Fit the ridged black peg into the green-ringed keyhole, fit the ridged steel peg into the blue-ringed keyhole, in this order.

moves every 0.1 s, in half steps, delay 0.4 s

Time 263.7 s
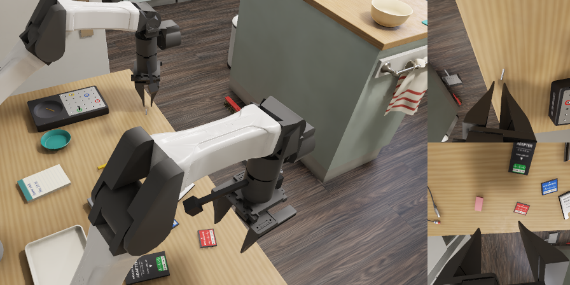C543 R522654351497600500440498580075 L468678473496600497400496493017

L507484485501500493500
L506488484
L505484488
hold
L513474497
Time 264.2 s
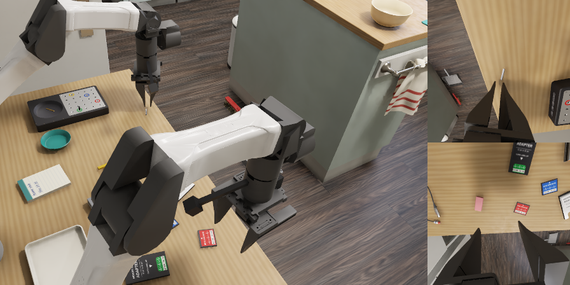C543 R522654351497600500440498580075 L468678473496600498400496493013

hold
hold
hold
hold
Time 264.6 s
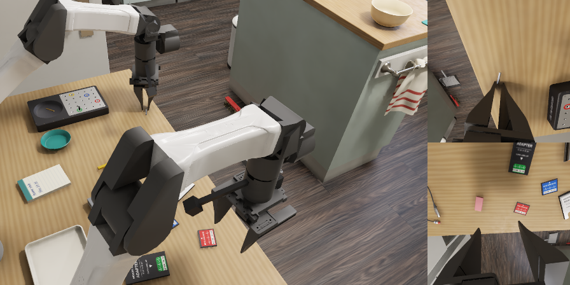C543 R522654351497600500440498580075 L466680471495600496400495493013

hold
L512494492497498495500
L513512490493498496500
L512520489490498497500
L509526489490498500500
L506534489
L503538490492498504500
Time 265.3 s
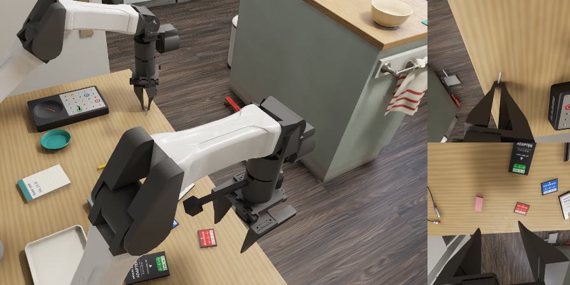C543 R522654351497600500440498580075 L467680471496600497400496493013

L502538491
L501540493492498504500
hold
hold
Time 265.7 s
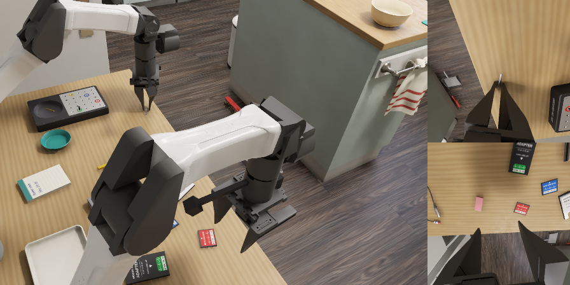C543 R522654351497600500440498580075 L467680471497600495400496493013

hold
hold
hold
L501526496495500503487
L501514498497500503500
L500512500
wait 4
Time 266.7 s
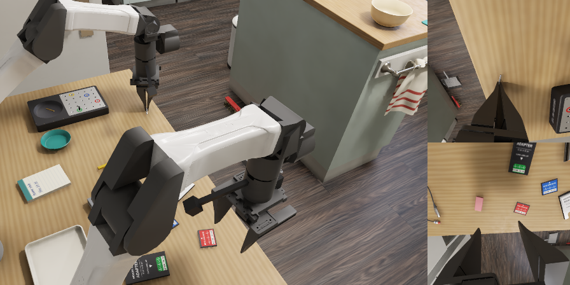C543 R522654351497600500440498580075 L467680471497600494400496493001

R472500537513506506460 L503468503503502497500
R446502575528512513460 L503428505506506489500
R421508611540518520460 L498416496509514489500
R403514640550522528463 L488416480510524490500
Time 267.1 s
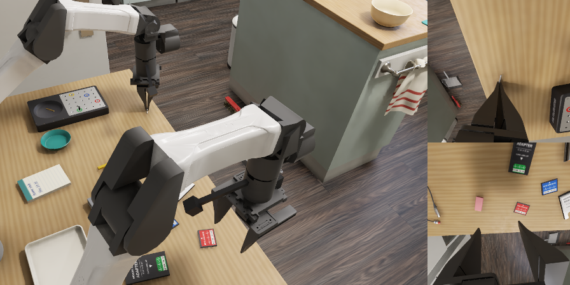C543 R522654351497600500440498580075 L467680471497600495400496493001

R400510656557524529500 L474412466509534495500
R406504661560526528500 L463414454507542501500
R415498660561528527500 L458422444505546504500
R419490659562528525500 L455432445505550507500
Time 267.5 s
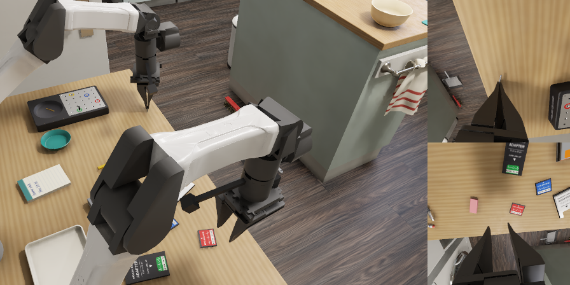C543 R519656355494600505442492581026 L468678471498600495400497494001

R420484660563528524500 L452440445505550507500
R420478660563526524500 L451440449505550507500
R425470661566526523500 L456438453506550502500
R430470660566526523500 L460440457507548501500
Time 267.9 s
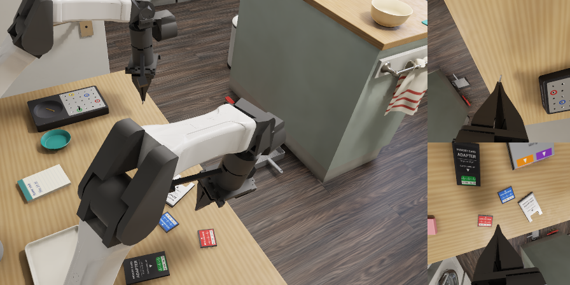C543 R505660373481595525452469582000 L465668467500600498400500507001

R436490657561526524500 L467450468507538498500
R438512654557526526500
R444514653555528522500
R448512654556530517500
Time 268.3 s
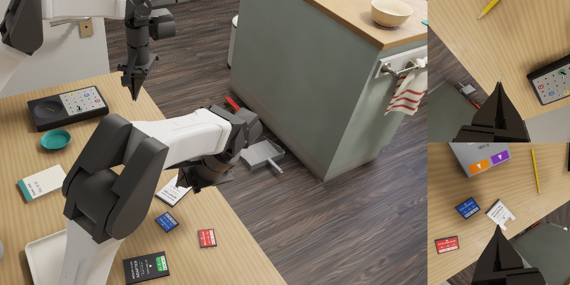C543 R493663391475585546465448578000 L460662459497600499404497527001

R451510651556530517500 L490486500504506501500
R455500647558530517500
R463476646562530512500
R472452648568530509500 L493486499
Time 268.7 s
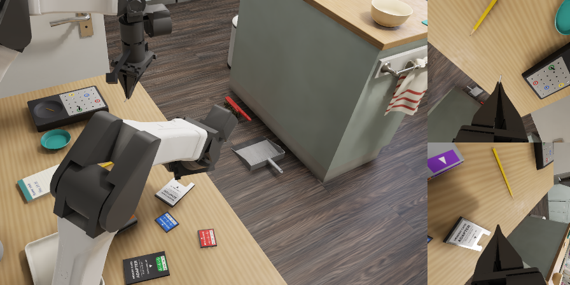C543 R484665409474570566478429567000 L457658455498600501409498540001

R475442647569530508500
R475442647570530509500
R482446654569528508500
R493446657566528508500
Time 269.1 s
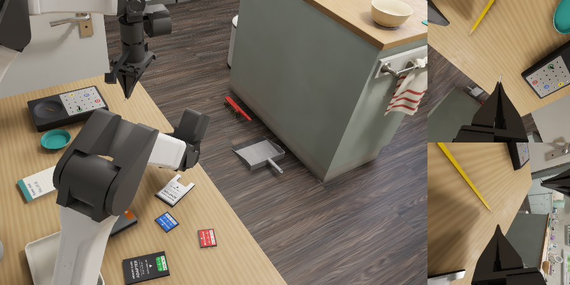C543 R475667427477553582490415552000 L457658456497600501409497541001

R501448643562526507500
R509452621552524506500
R509464583539518506500
R511476550
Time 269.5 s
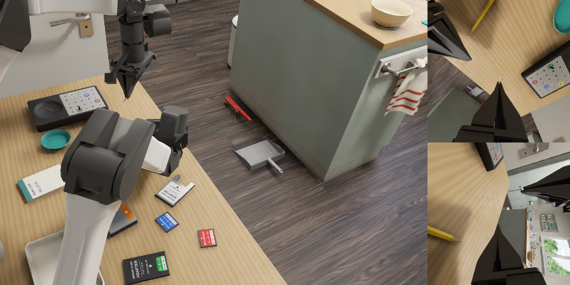C543 R470664445484529594497404529000 L457658456497600501409497541001

hold
hold
R502500510506504502500
hold
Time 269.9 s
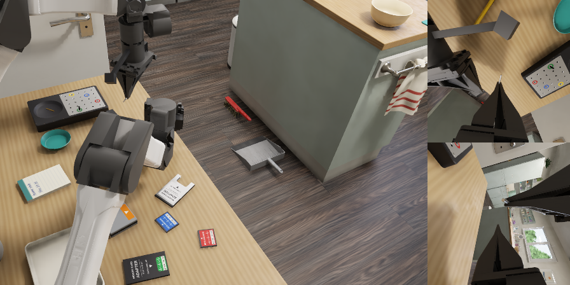C543 R469659464493505600500400505000 L457658456497600501409497541001

hold
hold
R504478470506500499500 L485490524512514495500
R509452435 L476494548520522488500
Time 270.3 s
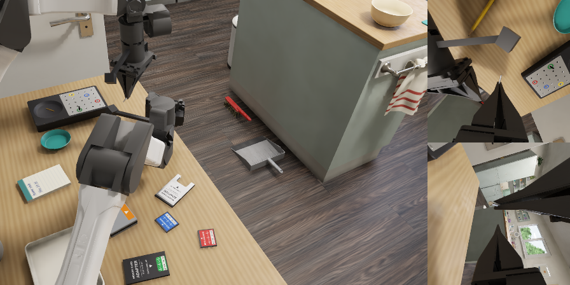C543 R470657466495500600501400500000 L457658456497600501409497541001

R510448402507500498500 L468500567530532483500
R506438389 L465502580533540478500
R512414394 L469500591538544472500
R512410401 L476504592538548469500
R506426401 L486510587535550467500
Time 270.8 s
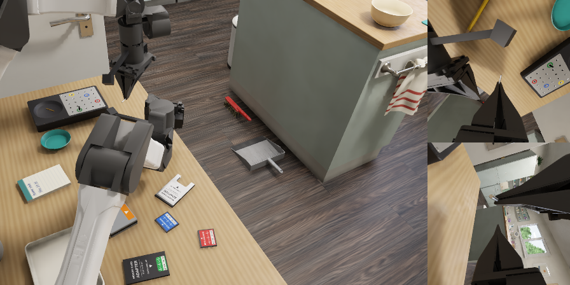C543 R470659462496502600501400502000 L455659457497600503411496545001

R501446405 L492514582532552464500
R499460426 L495516581530552463500
L495514581532552461500
L495512581530552460500
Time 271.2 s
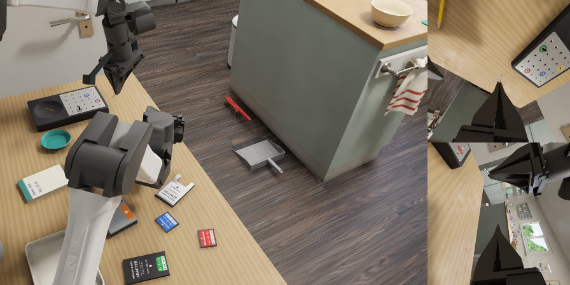C543 R472655447497503600502400503000 L448662465506599513419497559001

L498510578530552457500
L497516573530550457500
L496526561527546458500
L498532543524536465500
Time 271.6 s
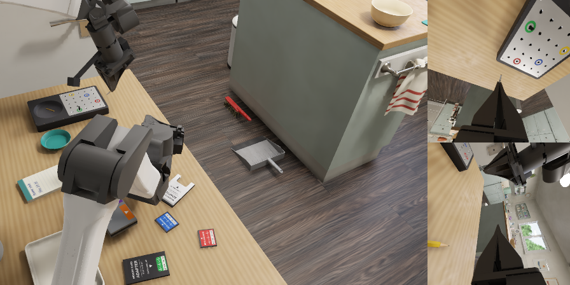C543 R472655437497502600501400502000 L443667474520596521432498573001

L504530527520528470500
L511516515
hold
hold
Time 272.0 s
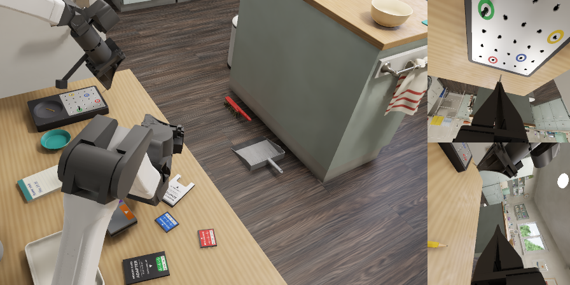C543 R472654437496501600501400501000 L438673482536590524445500583001

hold
hold
hold
hold
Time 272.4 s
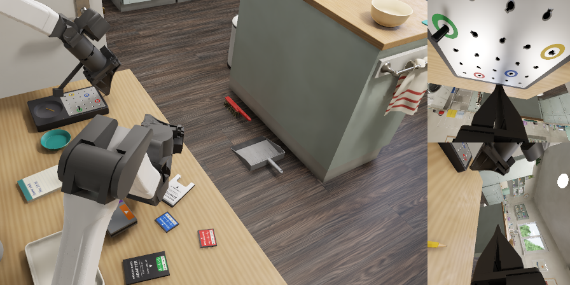C543 R471654437496501600501400501000 L438679483544586525452499588001

hold
L499484502505502494509
L496484499504502493509
L493482496504502493509
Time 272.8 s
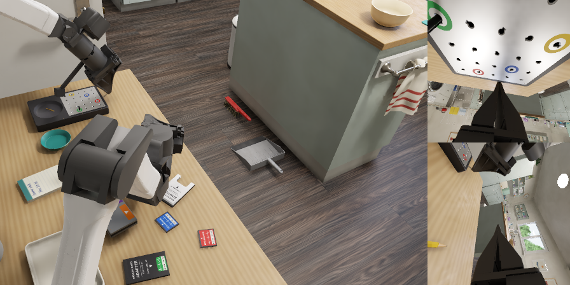C543 R471654437496501600501400501000 L439678484546585526453499588001

L489482494504502493509
L485484490501502496509
L480486486500502497509
L479488485498504499509
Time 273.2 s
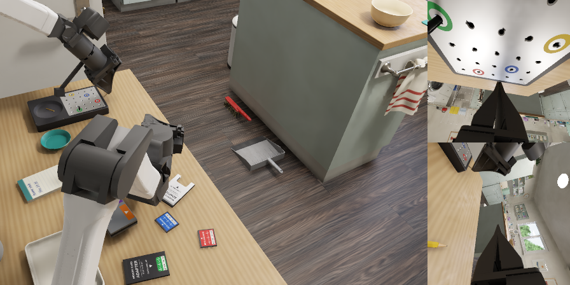C543 R472654437496501600501400501000 L439678484547585526453499588002

L479488485498504499509
L480492486497502500509
L482494488499502502509
L483496489499502502509
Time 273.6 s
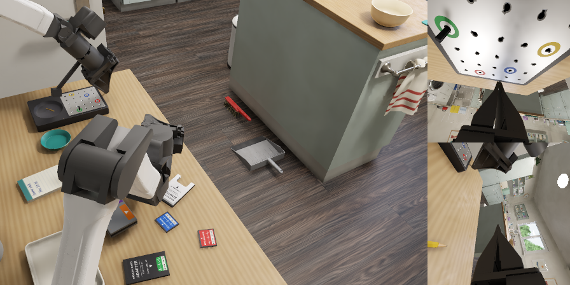C543 R472654437496501600501400501000 L437677483547584527453499588002

hold
hold
L484496492
L484496492499500502500
